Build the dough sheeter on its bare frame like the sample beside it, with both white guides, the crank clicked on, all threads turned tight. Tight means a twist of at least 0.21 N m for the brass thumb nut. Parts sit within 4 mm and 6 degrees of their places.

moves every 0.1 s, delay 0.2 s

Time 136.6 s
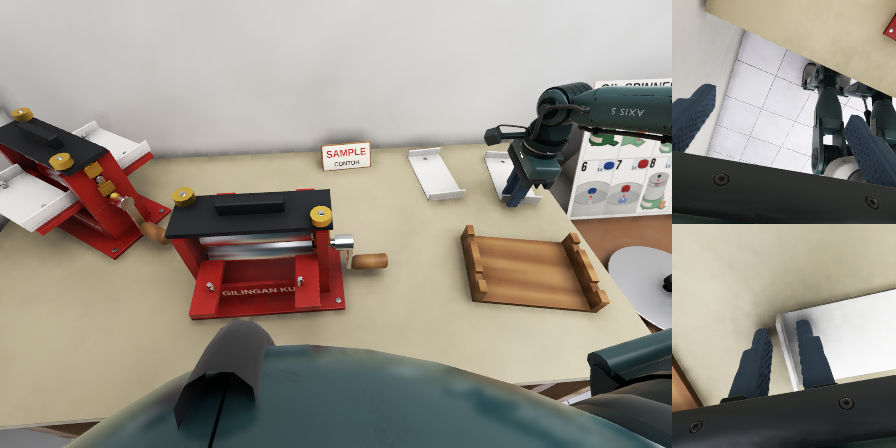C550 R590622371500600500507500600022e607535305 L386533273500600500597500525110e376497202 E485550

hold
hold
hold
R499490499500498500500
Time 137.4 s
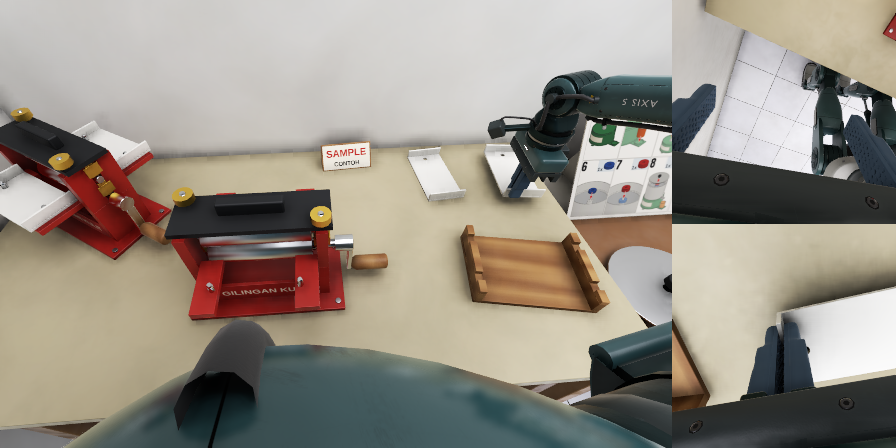C550 R589615370500600501499499600003e609533303 L386533273500600499597500525110e376497202 E485550

R467453475500460499500
R465458473500458499500
R465462473499457499500
R465466473499457500500e500491498
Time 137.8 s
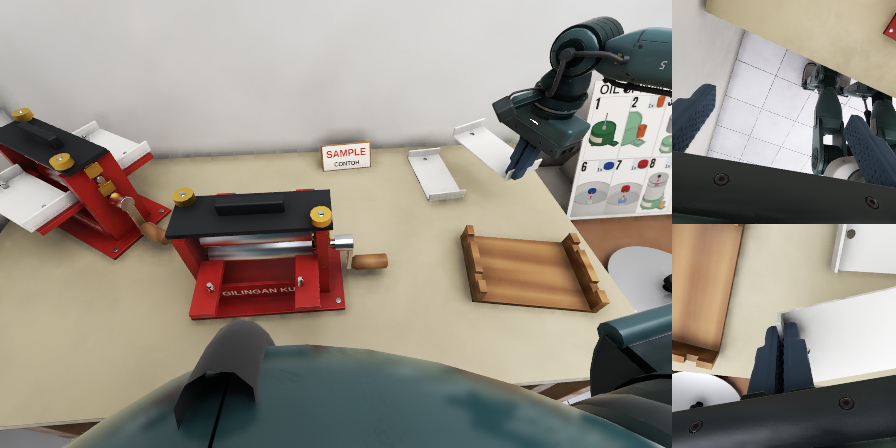C550 R577595361500600501449499586003e614528297 L386533273500600499597500525110e376497202 E485550

R464470473500457500500e498489500
R464474473500457500500e497488501
R464477473500457500500
R465479474500457500500
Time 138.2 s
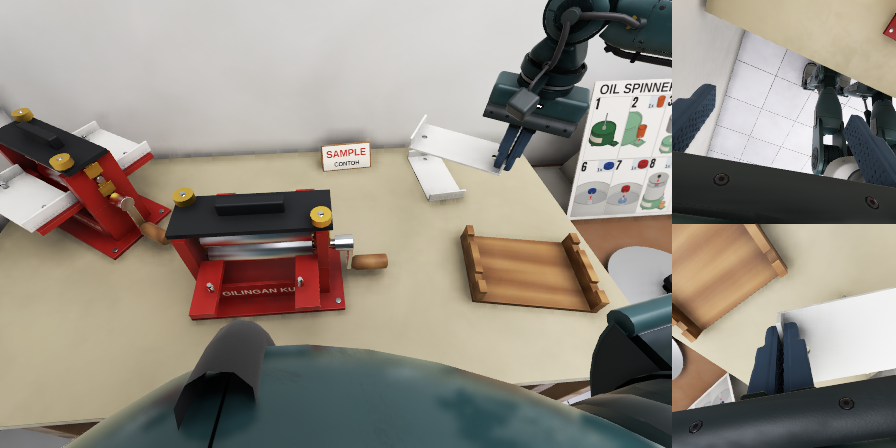C550 R562581350501600501408500540003e615524295 L386533273500600499597500525110e376497202 E485550

R464481474500457500500
R464484474500458500500
R463486474500458500500
R463488474500458500500e481486515
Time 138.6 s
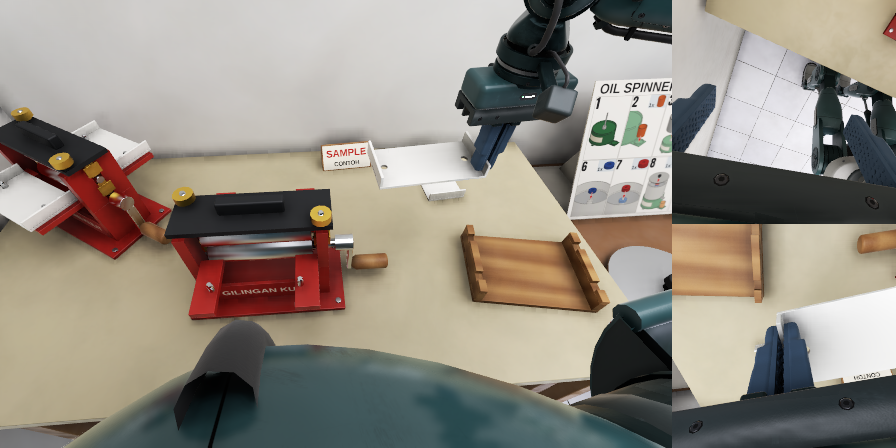C550 R547572339500600502403501477003e612520297 L386532273500600499597500525110e376497202 E485550

R462491475500457500500e479484516
R462493475500457500500
R461495475500458500500
R460497476499458500500
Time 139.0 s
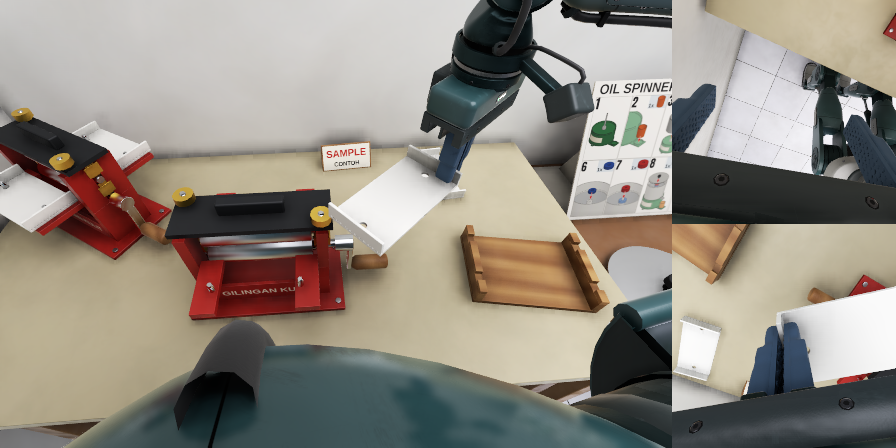C550 R531568328500600502435501424003e605514304 L386533273500600499597500525110e376497202 E485550

R459500477499457500500
R459502477500457500500e461492520
R458504478500458500500e459492519
R456506479500458500500e455496519
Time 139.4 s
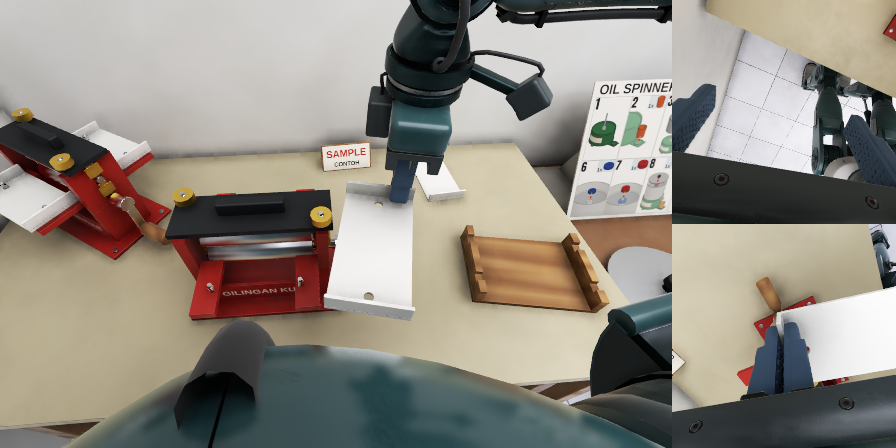C550 R514567317499600501492501400003e592510312 L386533273500600499597500525110e376497202 E485550

R455509480500458500500e452501518
R453511482500457500500e449505516
R452514484500457500500e446508513
R449517486500458500500e444512510
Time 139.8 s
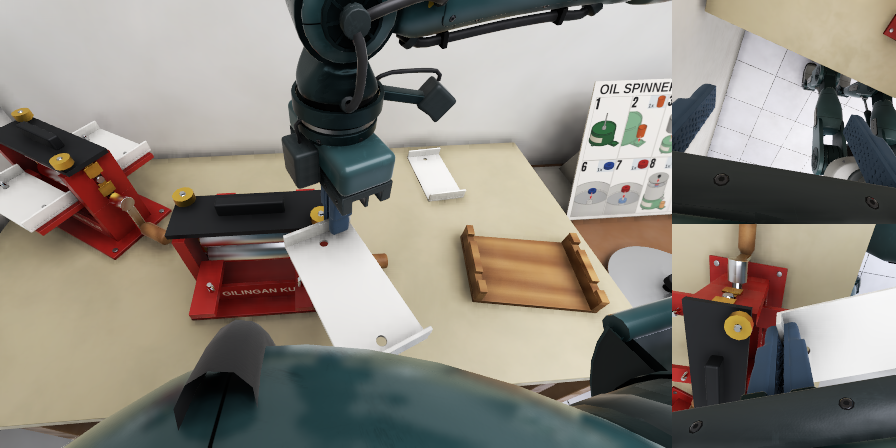C550 R495570309500600501552501414003e572508321 L386533273500600499597500525110e376497202 E485550

R447521488499458500500e442515506
R444524492499458500500
R443526497500460500500
R449524501500466500500
